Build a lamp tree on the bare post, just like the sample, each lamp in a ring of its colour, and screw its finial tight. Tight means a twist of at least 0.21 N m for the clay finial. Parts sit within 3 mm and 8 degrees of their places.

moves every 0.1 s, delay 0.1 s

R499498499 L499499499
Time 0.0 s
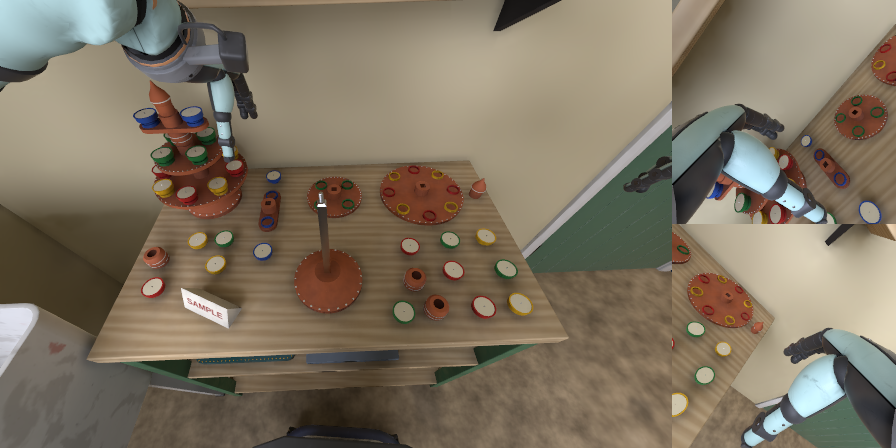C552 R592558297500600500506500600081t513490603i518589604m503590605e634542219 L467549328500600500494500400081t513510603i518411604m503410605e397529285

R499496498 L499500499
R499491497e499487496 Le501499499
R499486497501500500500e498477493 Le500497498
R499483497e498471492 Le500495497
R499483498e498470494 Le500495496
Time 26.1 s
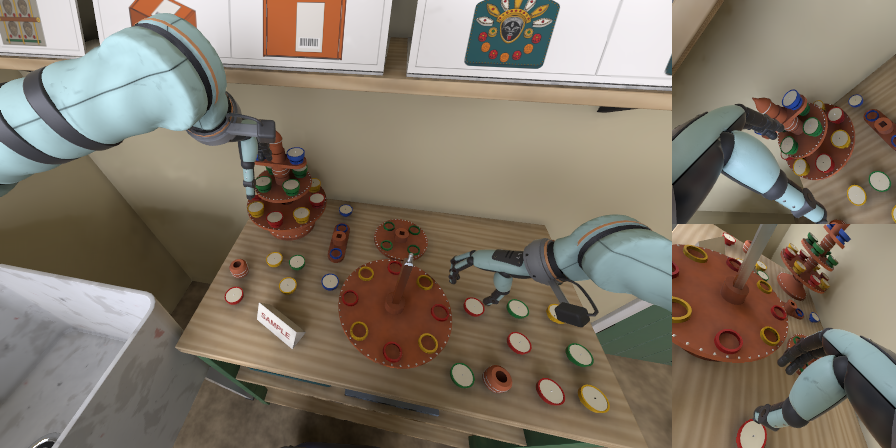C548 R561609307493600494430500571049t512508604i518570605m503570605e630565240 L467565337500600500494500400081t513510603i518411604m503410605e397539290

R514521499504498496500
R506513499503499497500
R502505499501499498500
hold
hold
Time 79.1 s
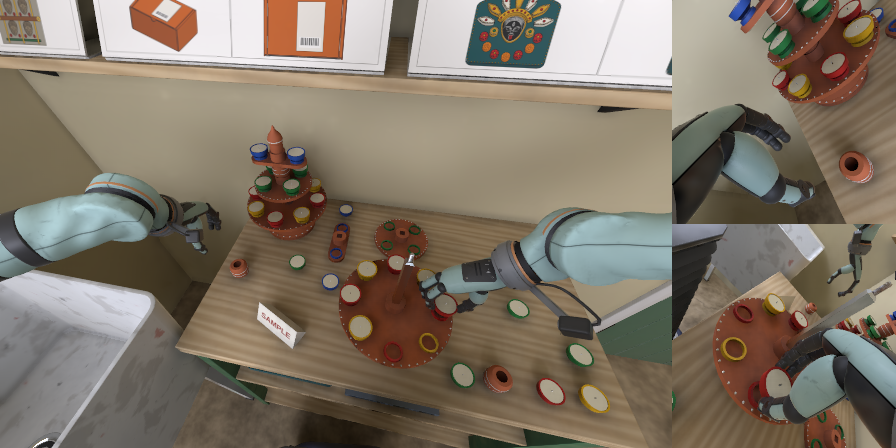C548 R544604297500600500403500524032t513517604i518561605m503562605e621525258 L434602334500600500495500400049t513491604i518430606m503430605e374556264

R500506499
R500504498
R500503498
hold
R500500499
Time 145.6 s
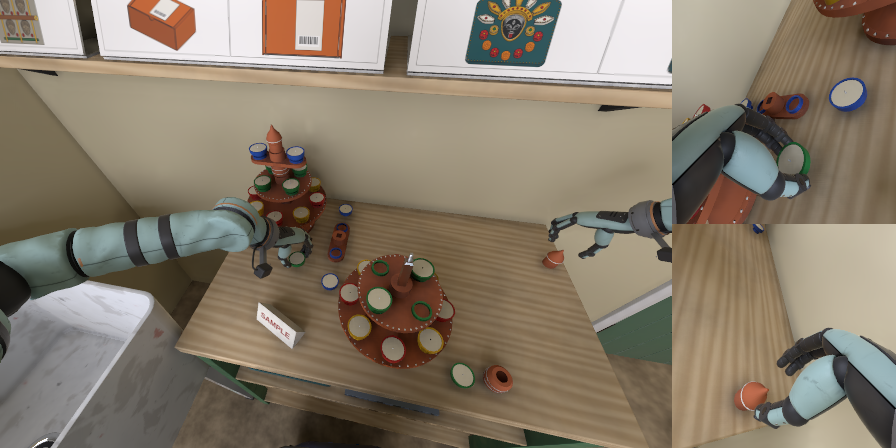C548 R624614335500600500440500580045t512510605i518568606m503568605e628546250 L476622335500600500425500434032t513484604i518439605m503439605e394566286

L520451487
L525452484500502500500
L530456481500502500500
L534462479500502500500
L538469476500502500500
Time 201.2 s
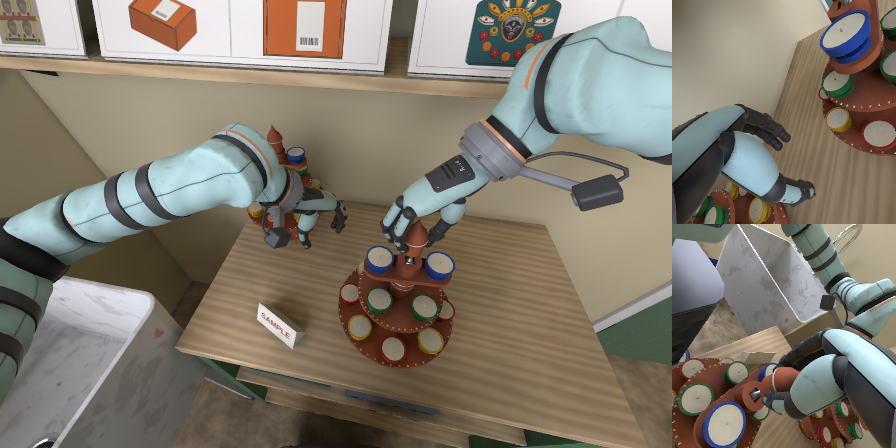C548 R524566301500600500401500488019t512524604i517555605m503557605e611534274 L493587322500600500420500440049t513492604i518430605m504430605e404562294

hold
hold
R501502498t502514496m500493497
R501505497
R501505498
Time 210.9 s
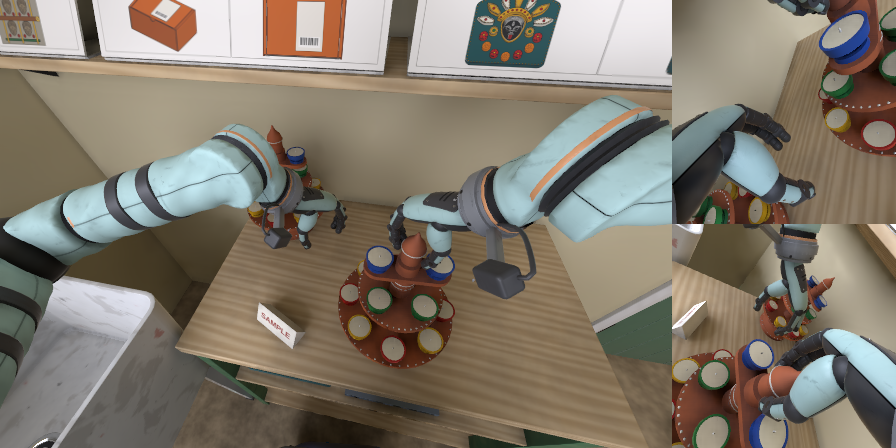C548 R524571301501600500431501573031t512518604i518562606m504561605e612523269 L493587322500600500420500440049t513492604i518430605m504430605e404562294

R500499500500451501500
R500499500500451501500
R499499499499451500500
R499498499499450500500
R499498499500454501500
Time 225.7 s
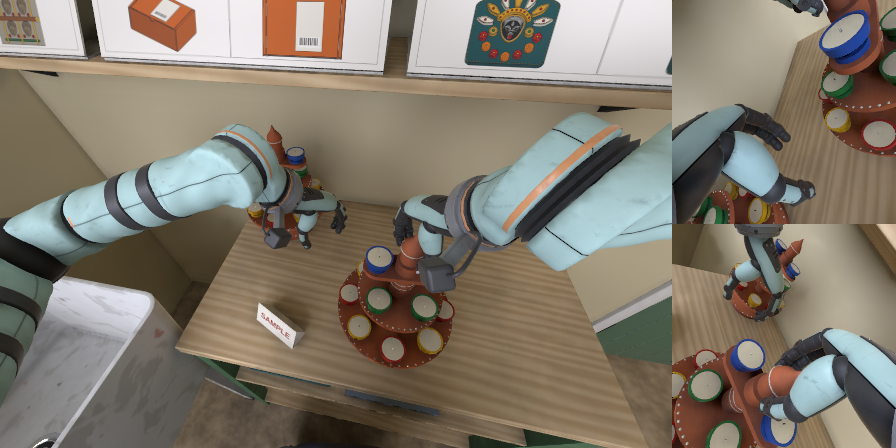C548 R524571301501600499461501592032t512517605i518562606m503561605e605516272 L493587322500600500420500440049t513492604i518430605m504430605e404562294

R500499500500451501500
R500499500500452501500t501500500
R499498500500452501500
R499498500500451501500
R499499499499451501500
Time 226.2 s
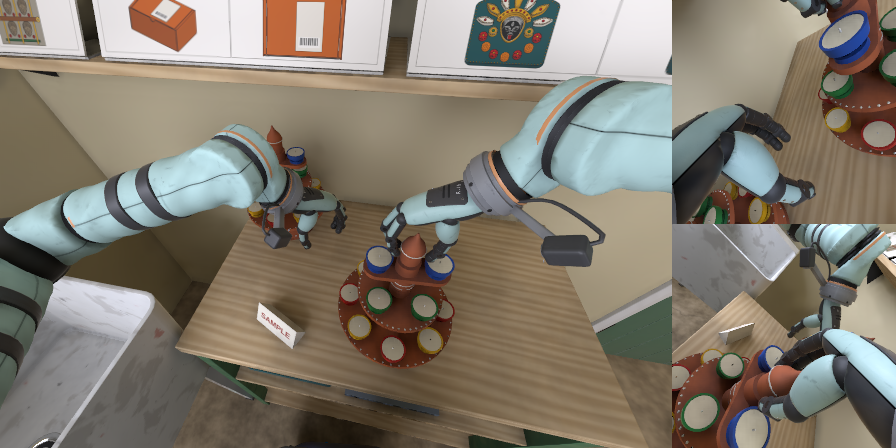C548 R524571301501600501403501524031t513517605i518561606m503561605e615530269 L493587322500600500420500440049t513492604i518430605m504430605e404562294

R499499499499451500500
R498499499499454500500
R498498499499471500500
hold
R500498498500499500500
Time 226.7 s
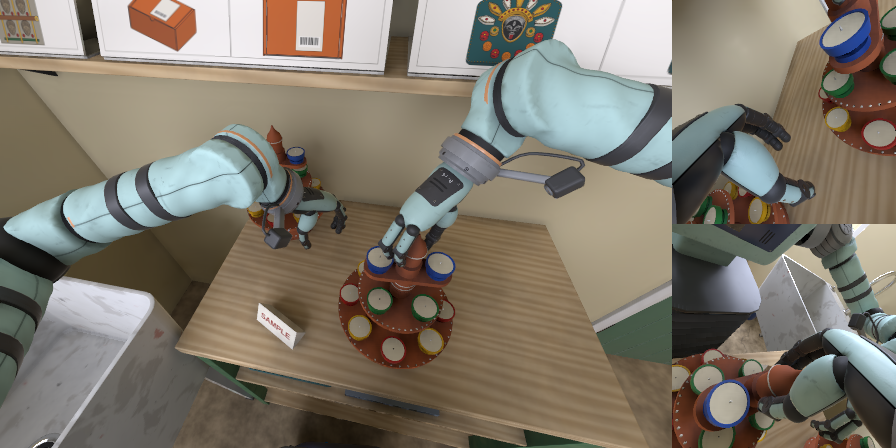C548 R524571301500600500411500455031t513517605i518561606m503561605e607539279 L493587322500600500420500440049t513492604i518430605m504430605e404562293

R500499498
hold
hold
hold
Rt500505500i500494500m500495500
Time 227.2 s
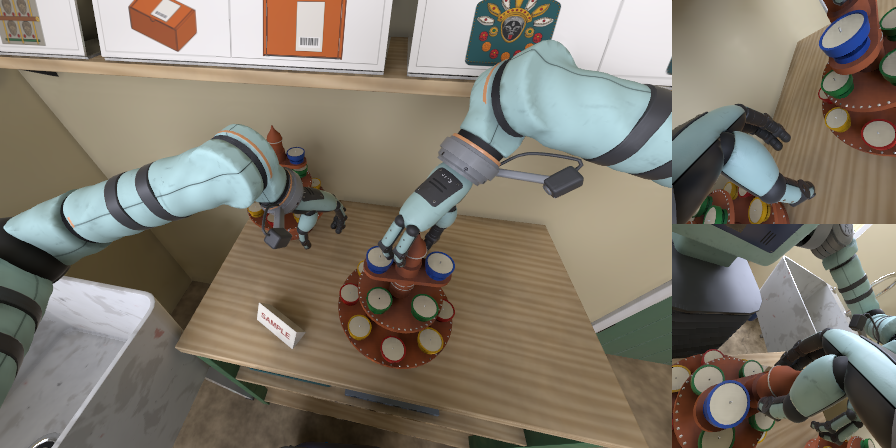C548 R524571301500600500411500454031t513517605i518561606m503561605e606539280 L493587322500600500420500440049t513492604i518430605m504430605e404562294

hold
Rt500505500i500493500
Rt500501500i500498500m500495500
Rt500504499i499496499m500499500
Rt501509498i499493498
Rt501513497i499490497m500499499
Rm500498499
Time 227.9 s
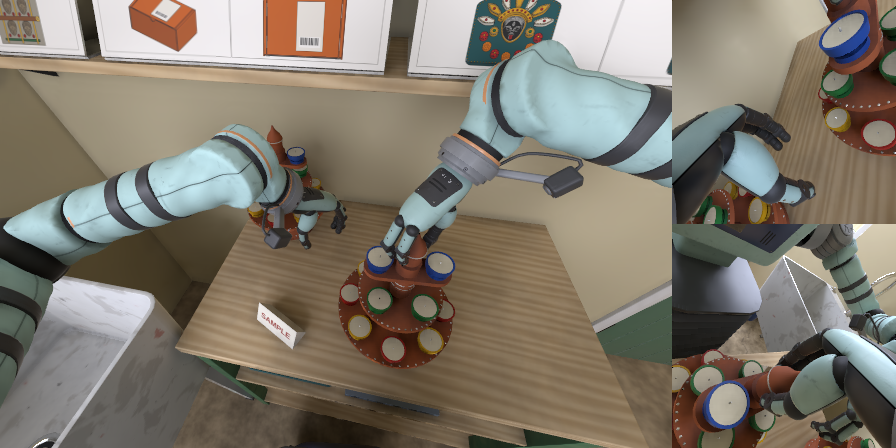C548 R524571301500600500411500454022t513522605i518556606m503556605e606539280 L493587322500600500420500440049t513492604i518430605m504430605e404562294

R500498499500502500500t501513497i500489497m500497499
R500498498500507500500
R500498498500520500500
R500499499500537499500
R500499499500547499500e518480477
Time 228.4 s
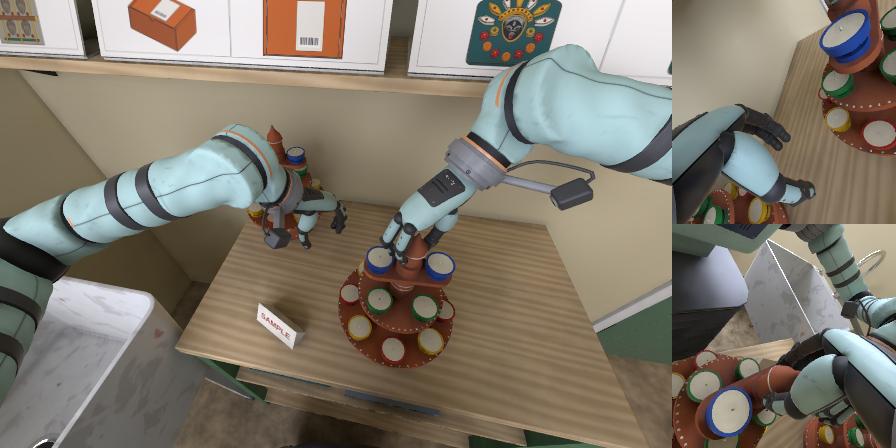C548 R524571301500600500403500476020t511523605i519555606m503555605e609538277 L493587322500600500420500440049t513492604i518430605m504430605e404562293

R500498499501550500500
R500498499501551501500
R500499499501551501500
R500499498500551500500t504513497
R500498499500551500500
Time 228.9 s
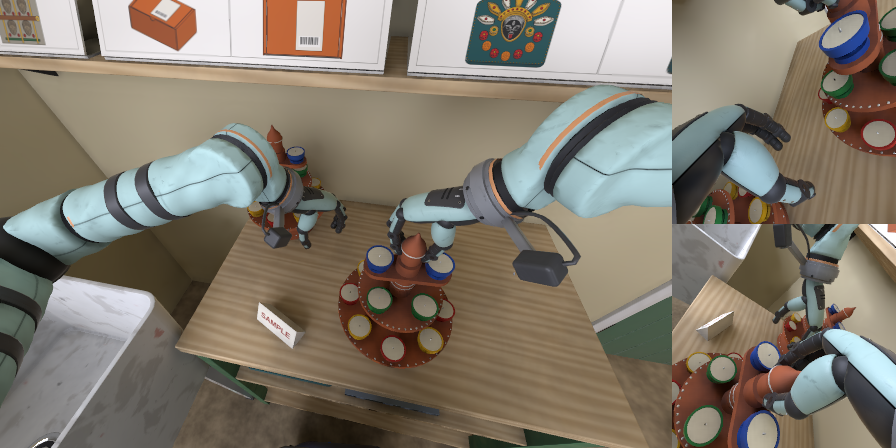C548 R524571301500600500418500558020t511523604i519555606m503555605e614526267 L493587322500600500420500440049t513492604i518430605m504430605e404562294

R499498499501552500500
R499498499501552499500t505512497
R499498499501551499500
R499498499501551499500
R500498499501540499500
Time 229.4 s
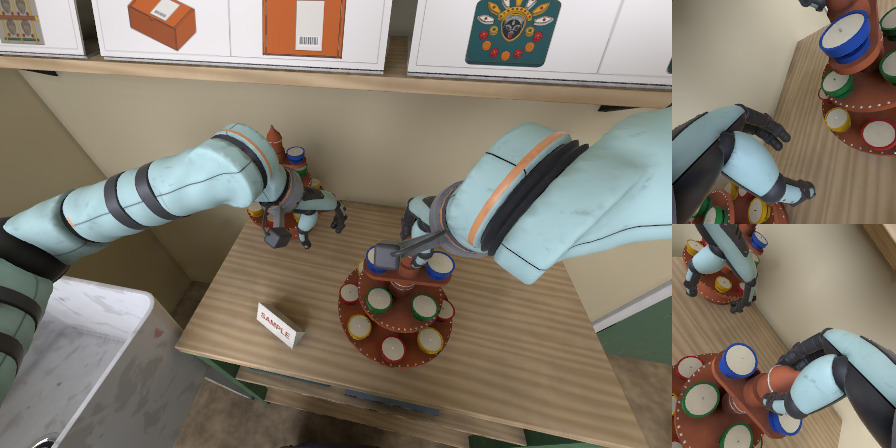C548 R524571301499600499511501599020t511523605i519556606m503555605e597508274 L493587322500600500420500440049t513492604i518430605m504430605e404562294

R500498499501519498500
hold
R500498499500501499500
Rt506513497
hold
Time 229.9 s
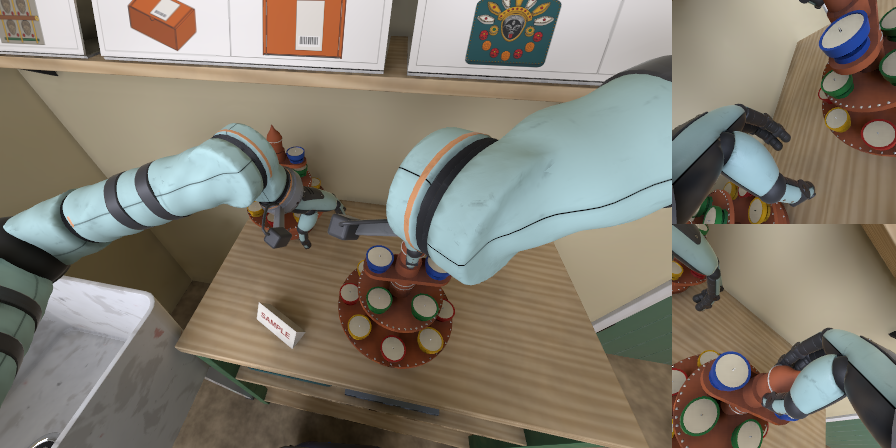C548 R524571301500600500538500593020t512523605i519556606m503555605e584499275 L493587322500600500420500440049t513492604i518430605m504430605e404562294

hold
R500498499500507500500t504510498i499492498m500499500
R500498499500513500500t501503499i500497499
R499498499500512500500t499500500i500501500m500501500
R499498499500504500500t500499500i500501500m500502500
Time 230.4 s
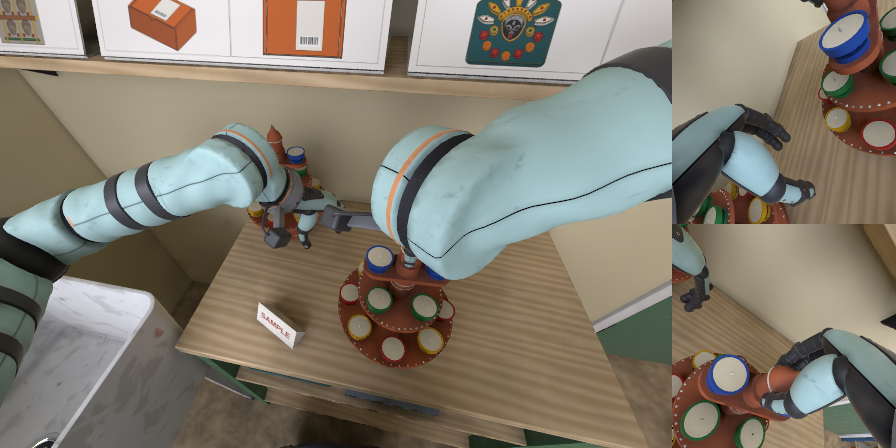C548 R524571301500600500548500588021t512522605i519556606m503555605e581497275 L493587322500600500420500440049t513492604i518430605m504430605e404562294

R500499499500481500500t501498500i500502500m500502500
R500499499500458500500t501498500i500502500m500502500
R501499499500448501500t500495500i500505500m500505500
R502499499500446501500t500496500m500505500
R502499499500446500500i499502500m500503500
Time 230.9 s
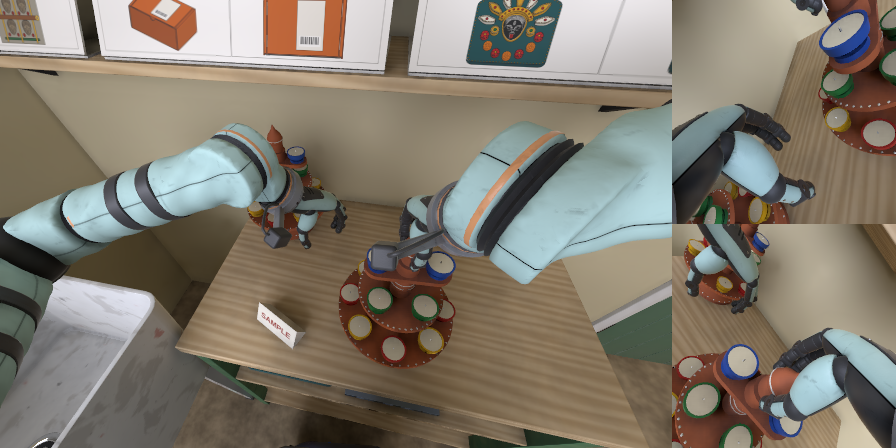C548 R524571301500600499501501600027t512519605i519560606m503559605e596508274 L493587322500600500420500440049t513492604i518430605m504430605e404562294

R500499499500446500500i499500499
R500499499500445501500
R500499499500446502500
R500498500500446501500t500501500
R499498501499446501500
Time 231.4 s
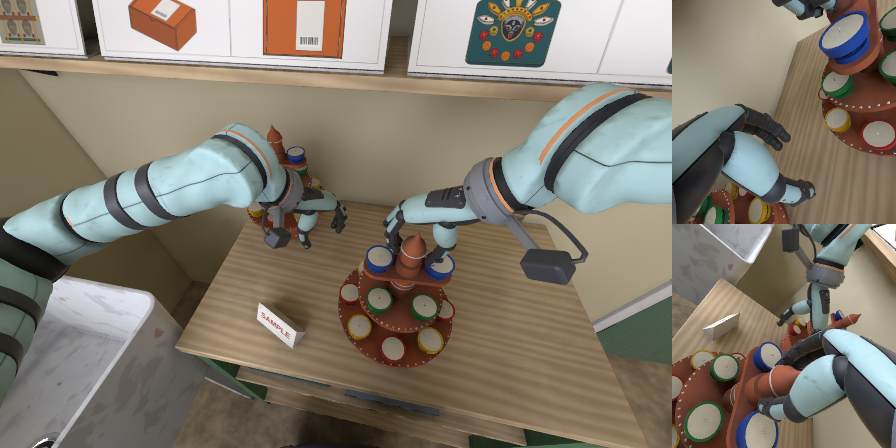C548 R524571301501600500415501552033t512516605i518562605m503562605e614527268 L493587322500600500420500440049t513492604i518430605m504430605e404562294

R498499500499446501500
R499499499499449501500
R499498498499468501500
hold
R499499498500498500500
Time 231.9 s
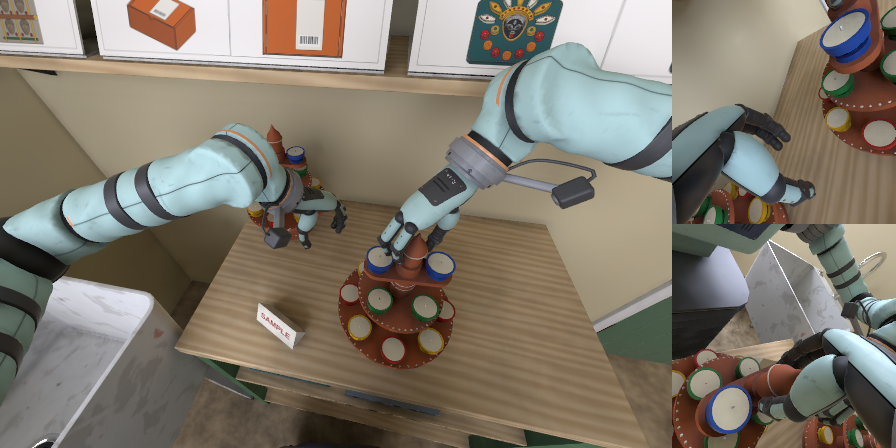C548 R524571301499600500406500467032t512517605i518562605m503562605e609537277 L493587322500600500420500440049t513492604i518430605m504430605e404562293

hold
hold
Rt500504500i500498500m500497500
Rt500506500i500496500m500495500
Rt500506499
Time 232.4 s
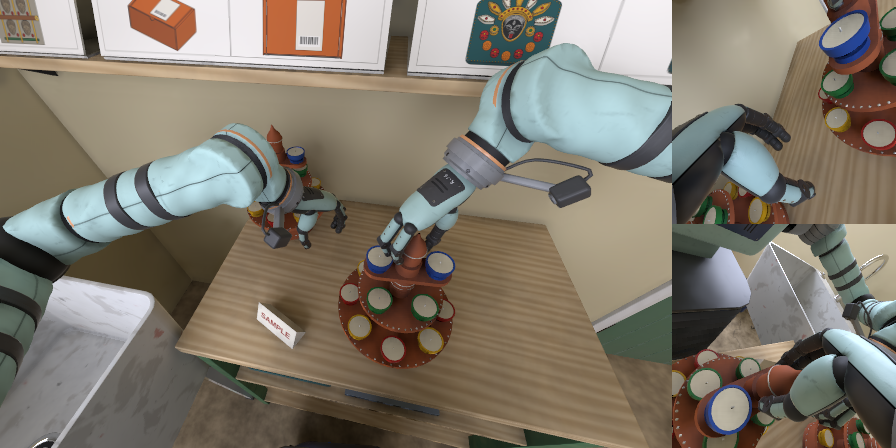C548 R524571301499600500406499465029t512519605i518561605m503560605e608537277 L493587322500600500420500440049t513492604i518430605m504430605e404562294

R500498498t500505500i500496500m500495500
Rt501500500i500496500m500495500
Rt501500500i500501500m500499500
Rt501505498i500498499
Rt501511497i500496499m500499499
Rt501512497i500494499m500498499
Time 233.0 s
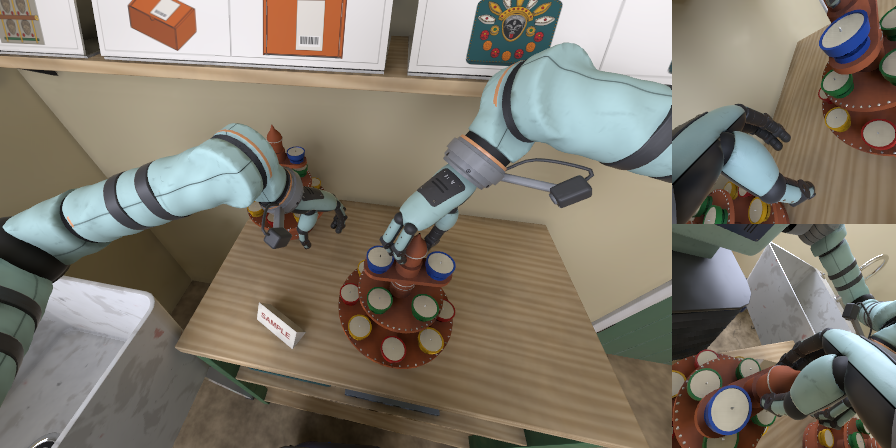C548 R524571301500600500406500465022t512522604i518557605m503555605e608537277 L493587322500600500420500440049t513492604i518430605m504430605e404562294

R500498499500505500500m501497499
R499498498500512500500i499493499
R499498498500528499500i499493498
R500498498500543499500t503511497m500497499
R500498498501550500500t503512497
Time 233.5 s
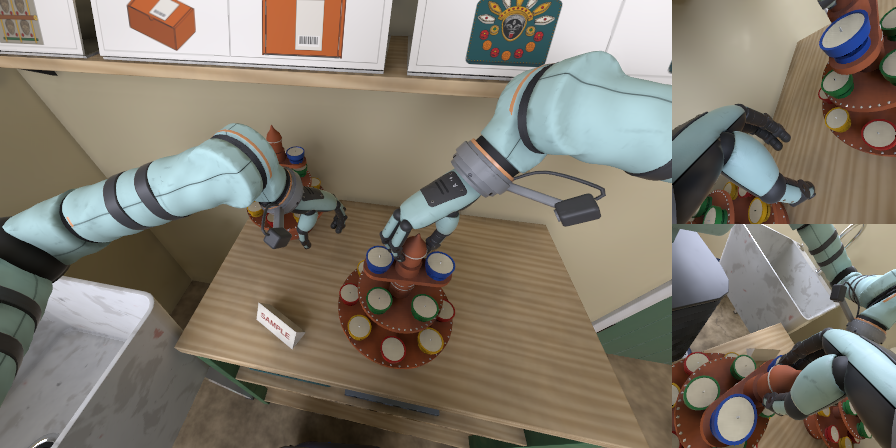C548 R524571301501600500400501496020t511523604i518556605m504555605e611535274 L493587322500600500420500440049t513492604i518430605m504430605e404562294

R500498498501551500500
R500498498500551500500
R499498498500552500500
R499498498501552500500
R499498499501551500500
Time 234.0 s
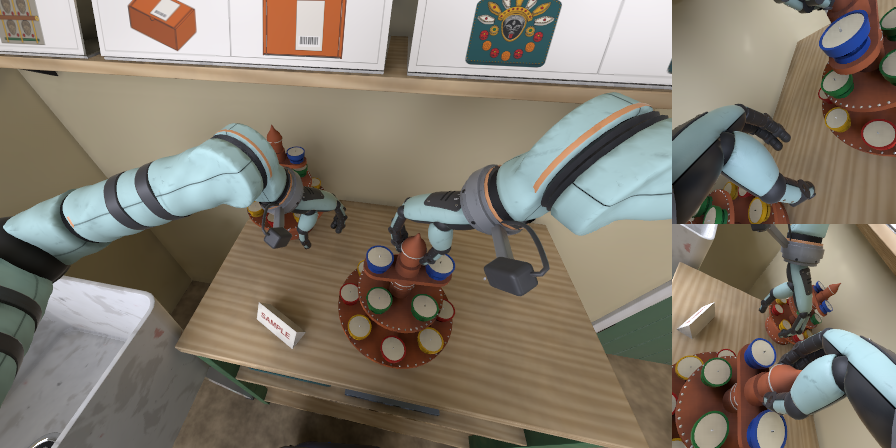C548 R524571301500600499441501581020t511524604i518557605m503555605e612522268 L493587322500600500420500440049t513492604i518430605m504430605e404562294

R499498499501551500500
R499498499501552499500
R499498499501552499500
R499498499501548499500
R500497499501530498500
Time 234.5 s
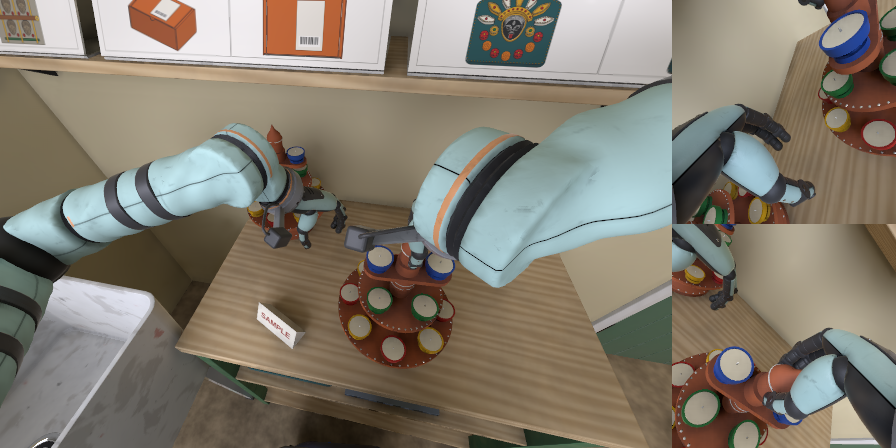C548 R524572301499600499533501594020t512524604i518557605m504555605e590503275 L493587322500600500420500440049t513492604i518430605m504430605e404562294

Rt504511497i500492498
hold
hold
R500498499500507500500t503508498i499494499
R499498499500514500500t500503500i500498500m500499500
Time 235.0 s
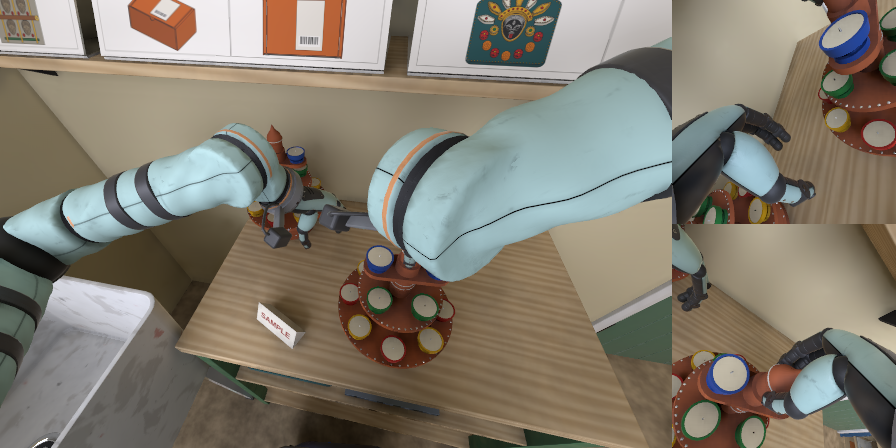C548 R524571301500600500550500587020t513523604i518557605m504555605e580497275 L493587322500600500420500440049t513492604i518430605m504430605e404562294

R499498499500512500500t499500500i500501500m500501500
Rt500499500i500501500m500502500
R500498499500483500500t501498500i500502500m500502500
R501499499500461500500t501498500i500502500m500503500
R502499499500451501500t500497500i500503500m500503500
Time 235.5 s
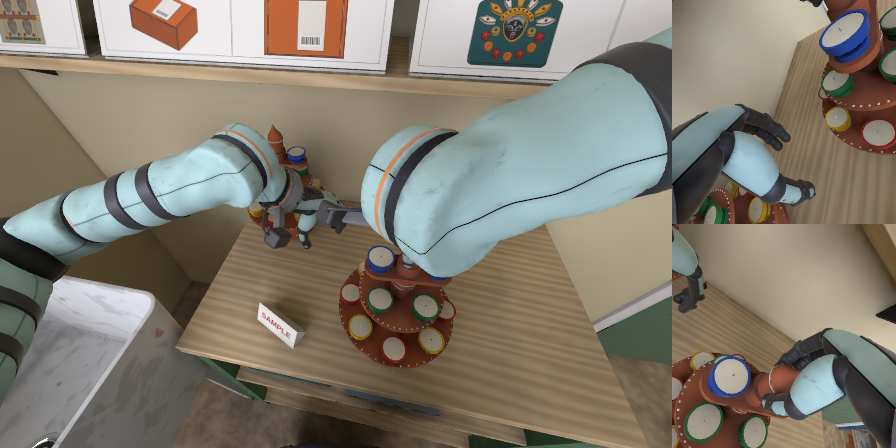C548 R524571301500600500544500590025t512521605i518560605m503558605e580496274 L493587322500600500420500440049t513492604i518430605m504430605e404562294

R501499499500450501500
R501499499500450500500t500497500i500501500m500502500
R501499499500449500500
R500499499500449501500t501498500m500501500
R500499499500450501500
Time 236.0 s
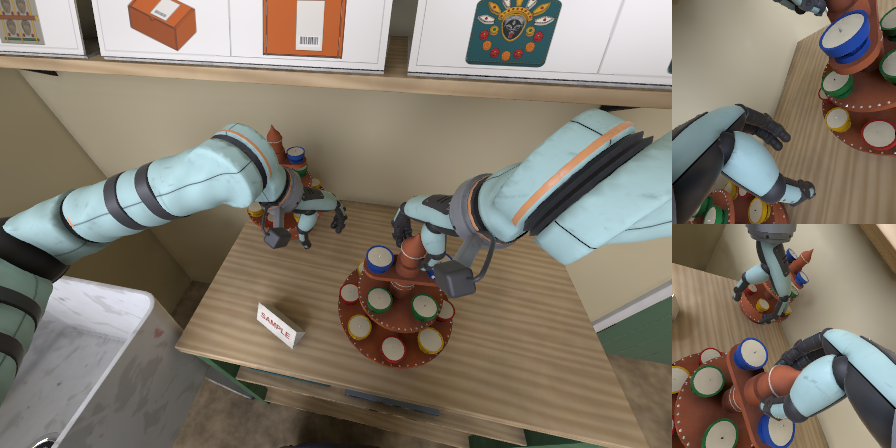C548 R524571301501600500452501588031t512518605i518562605m503561605e607517271 L493587322500600500420500440049t513492604i518430605m504430605e404562294

R500499500500449501500
R500499500499449501500
R499498500499450501500
R498498500499450501500
R498499500499449501500
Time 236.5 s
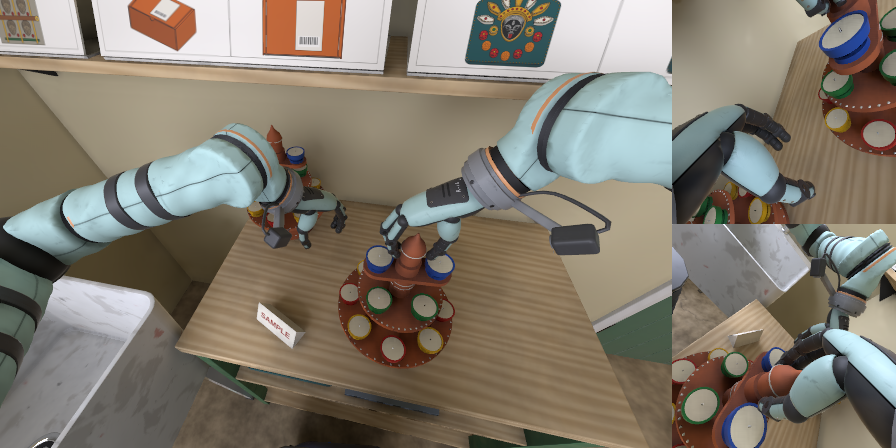C548 R525571301501600501401501511032t513517605i518562605m503561605e614531270 L493587322500600500420500440049t513492604i518430605m504430605e404562294

R498499499499453501500
R498498498499471500500
R499498498499489500500
hold
hold
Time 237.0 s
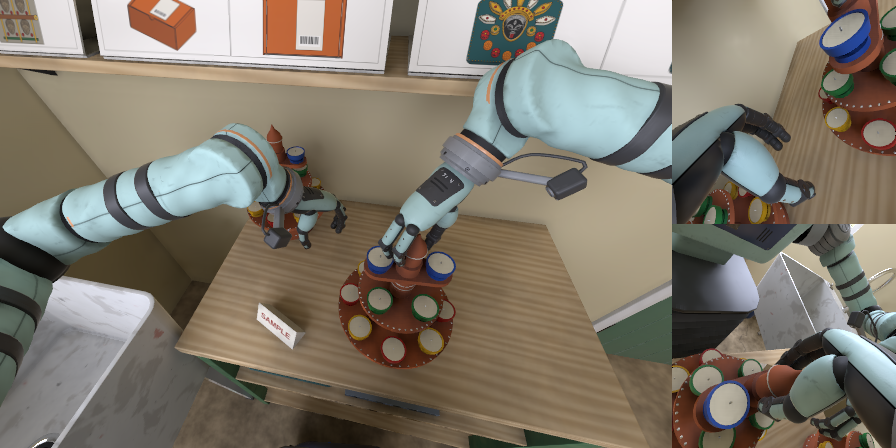C548 R524571301499600500410499456032t513517605i518562605m503561605e607538279 L493587322500600500420500440049t513492604i518430605m504430605e404562294

Rt500503500i499497500m500497500
Rt500505500i499495500m500495500
Rt500505500i500495500m500495500
Rt500505500i500495500m500495500
Rt500501500i500499500m500499500
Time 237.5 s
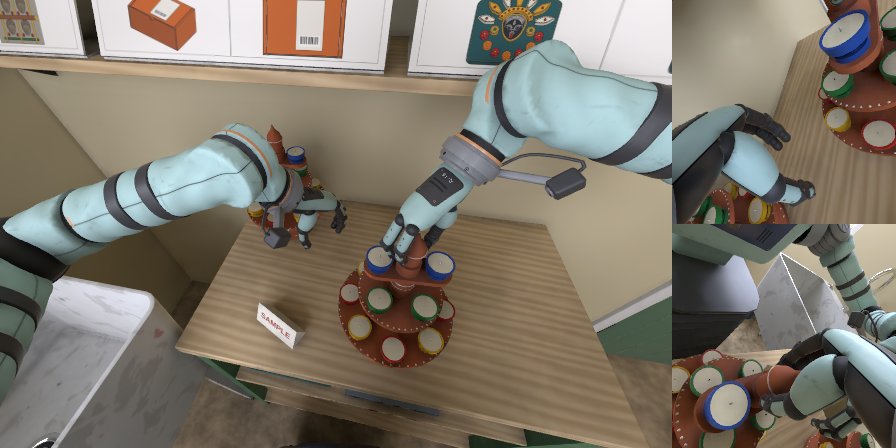C548 R524571301500600500410499457024t513521605i518558606m503556606e607538279 L493587322500600500420500440049t513492604i518430605m504430605e404562294

Rt500506499i500496499m500499499
Rt501511497i500493498m500498498
Rt501512497i500492498m500497499
R500499499500501500500t501513497i499491498m500495499
R500499498500505500500t501512497
R500498498500512500500t501510497i499492498m500496499
R500499499501528499500
R500499499501543499500t502511497
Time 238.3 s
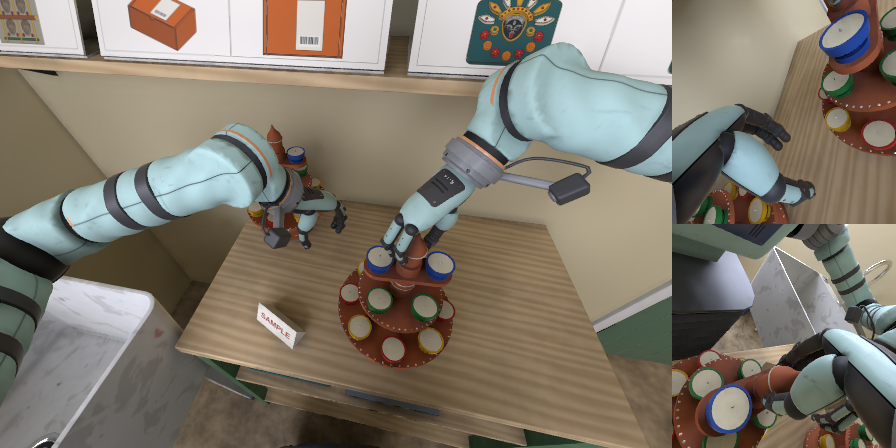C548 R524571301499600499406499465021t512522604i518556605m503555605e608537277 L493587322500600500420500440049t513492604i518430605m504430605e404562294

R500498498500550500500t503512497i500492498
R500498498500551501500
R500498498501551500500
R500498498501551500500
R500498498501552500500
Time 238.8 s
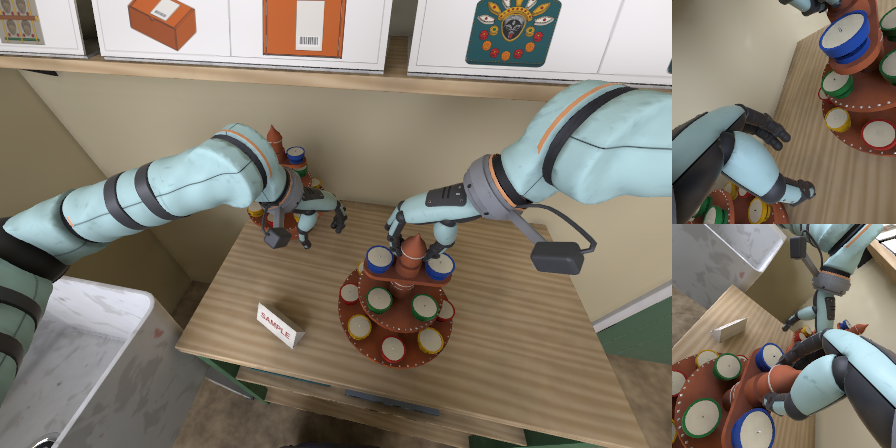C548 R524571301501600499415501552020t511523604i518557605m503554605e614526267 L493587322500600500420500440049t513492604i518430605m504430605e404562294

R499498498501552500500
R499498498501552500500t504511497i499490497
R499498498501551500500
R499498498500551499500e445456511
R499498499500548499500
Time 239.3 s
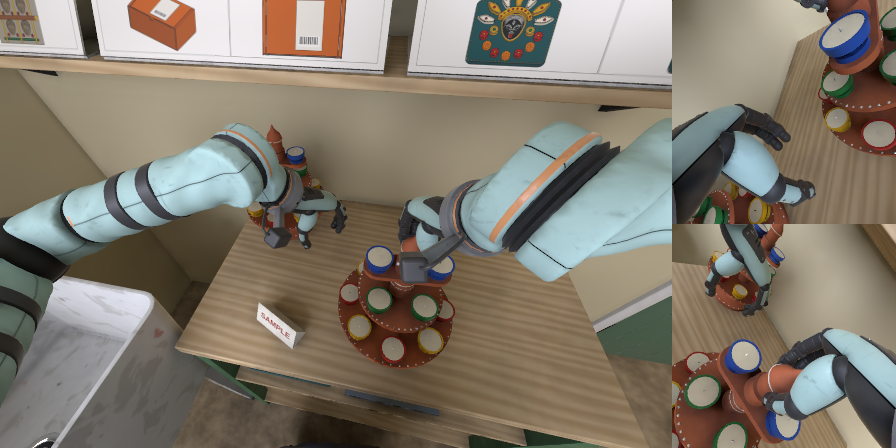C548 R524572301499600499495501600019t512523604i518557605m503554605e599510274 L493587322500600500420500440049t513492604i518430605m504430605e404562294

R499497499501530498500
R500497499501511499500
hold
Rt505511497
hold
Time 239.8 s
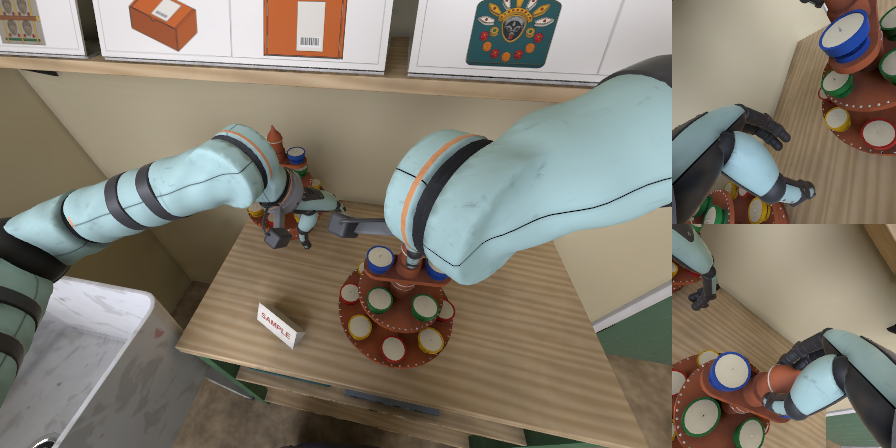C548 R525572301499600500541500591020t512523604i518556605m503554605e584498274 L493587322500600500420500440049t513492604i518430605m504430605e404562294

hold
R499497499
hold
hold
R499497499500507500500t502506499i499495499m500499500
R499497499500513500500t500501500i500500501m500500501
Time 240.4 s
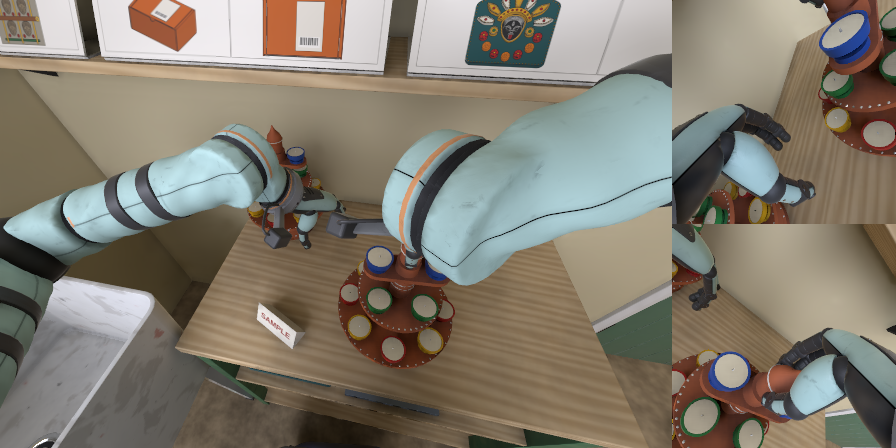C548 R524572301500600500542500591020t513523604i518557605m503554605e583498274 L493587322500600500420500440049t513492604i518430605m504430605e404562294

R499497499500512499500t500499500i500501500m500501500
R499498499500505499500t500499500i500502500m500502500
R500498499500484500500t500498500i500502499m500502499
R501499498500462501500t501497500i500503500m500502500
R502499498500453501500i500503500m500503499
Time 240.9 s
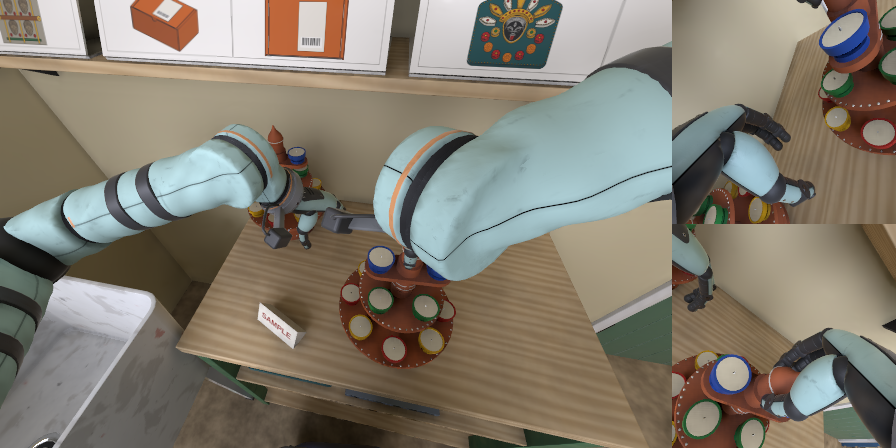C548 R524571301500600500536500593026t512521604i518559605m503558606e582497274 L493587322500600500420500440049t513492604i518430605m504430605e404562294

R501499499500452500500i500502500
R500499499500451500500t500498500m500503500
R500499499500451501500m501502500
R501499499500451501500
R501499500500451501500
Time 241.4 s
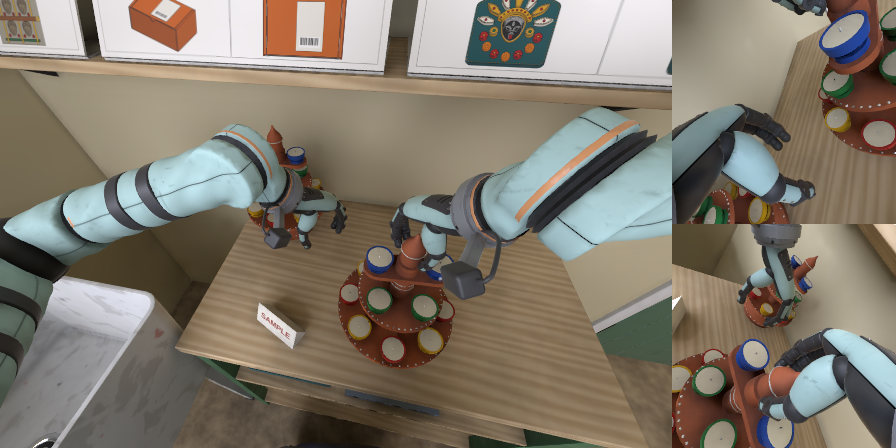C548 R524571301501600500448501585031t513518604i518562605m503561605e608517270 L493587322500600500420500440049t513492604i518430605m504430605e404562294

R500499500500451501500
R499499500499451501500
R499499500499451501500
R498498499499451501500
R498498499499451500500
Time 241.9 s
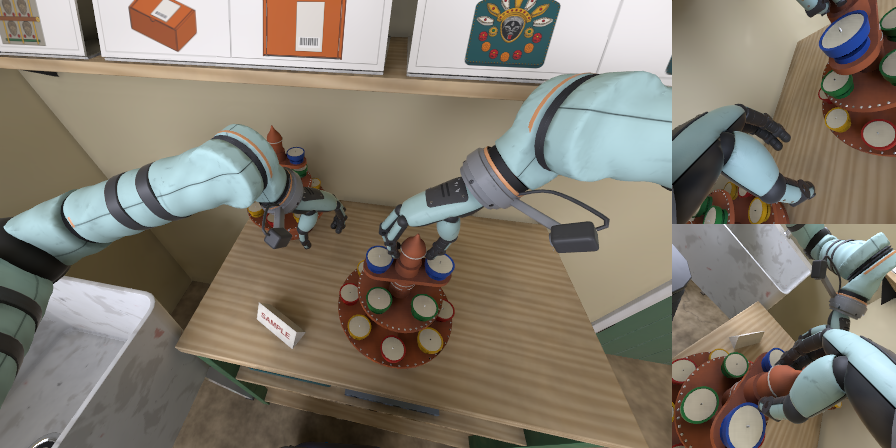C548 R525571301501600501400500509032t513517604i518562605m504561605e614531270 L493587322500600500420500440049t513492604i518430605m504430605e404562294

R498499499499454500500
R498499498499472501500
R499498498499490500500
hold
R500498498500500500500
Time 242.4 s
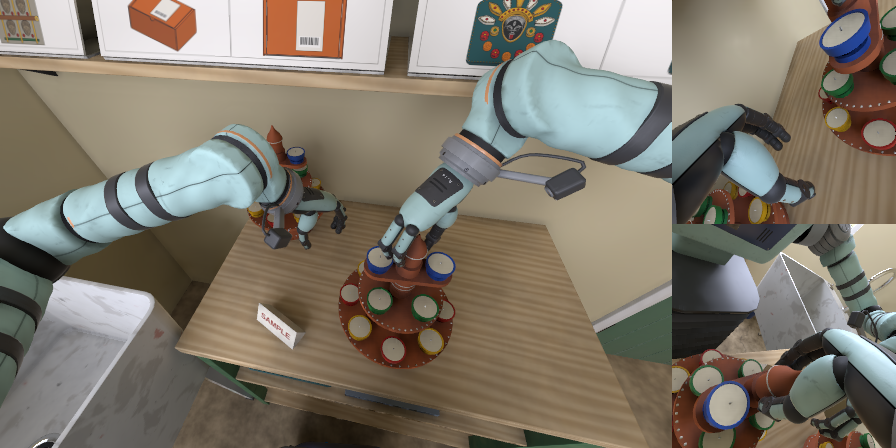C548 R524571301500600500410500456032t513517604i518562605m504561605e607537279 L493587322500600500420500440049t513492604i518430605m504430605e404562294

Rt500503500i499497500m500498500
Rt500505500i499495500m500496500
R499499499t500505500i500495500m500496500
Rt500504500i500495500m500496500
Rt500499500i500499500m500496500
Rt500502499i500498499m500501500
